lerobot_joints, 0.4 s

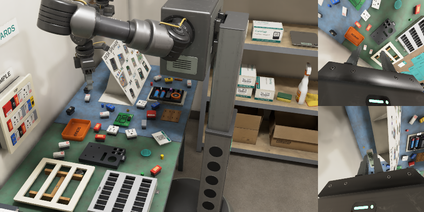R joints 111 32 -119 88 -73 18 49, 581 -301 317, 0 0 -100, -100 -9 0, 15. L joints 118 39 -115 135 -70 10 39, 400 254 325, 0 0 -100, -59 81 0, 55. Torso joints 883. Base. Camera -205 1338 1045, 23 -79 -56, -96 -29 2
{"right_j1.pos": 110.7, "right_j2.pos": 32.0, "right_j3.pos": -118.5, "right_j4.pos": 87.6, "right_j5.pos": -73.4, "right_j6.pos": 17.9, "right_j7.pos": 48.8, "right_grip.pos": 13, "left_j1.pos": 117.6, "left_j2.pos": 38.7, "left_j3.pos": -115.1, "left_j4.pos": 134.6, "left_j5.pos": -70.2, "left_j6.pos": 10.3, "left_j7.pos": 39.1, "left_grip.pos": 50, "t1.pos": 882.9, "forward.pos": 0.0, "left.pos": 0.0, "turn_left.pos": 0.0}

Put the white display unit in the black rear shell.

{"right_j1.pos": 111.2, "right_j2.pos": 32.8, "right_j3.pos": -118.1, "right_j4.pos": 89.7, "right_j5.pos": -73.6, "right_j6.pos": 17.3, "right_j7.pos": 50.1, "right_grip.pos": 0, "left_j1.pos": 118.1, "left_j2.pos": 39.0, "left_j3.pos": -114.8, "left_j4.pos": 136.2, "left_j5.pos": -70.2, "left_j6.pos": 10.1, "left_j7.pos": 40.3, "left_grip.pos": 50, "t1.pos": 882.8, "forward.pos": -33.2, "left.pos": -0.1, "turn_left.pos": 0.6}
